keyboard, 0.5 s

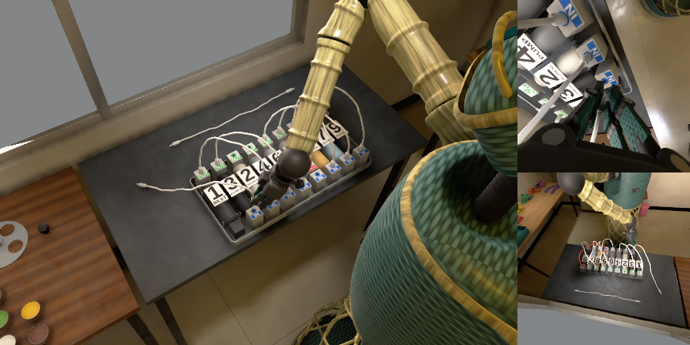R 25 1134 698, -37 93 7, -20 0 -98, 12. Base. Camera 1295, 1 82 58, 100 -2 0

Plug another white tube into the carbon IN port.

> d1 f19 w1 x12
